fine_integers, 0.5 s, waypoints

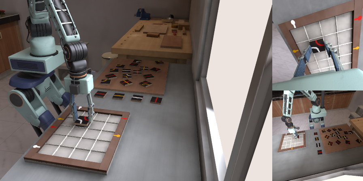R 400 -360 49, 1 -1 -100, 100 1 1, 54. Base. Camera 761 -1087 573, -17 88 -45, 98 19 2
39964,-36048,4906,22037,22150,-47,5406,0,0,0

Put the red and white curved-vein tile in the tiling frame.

39963,-36033,3870,22034,22152,-43,4735,-11,-7,0
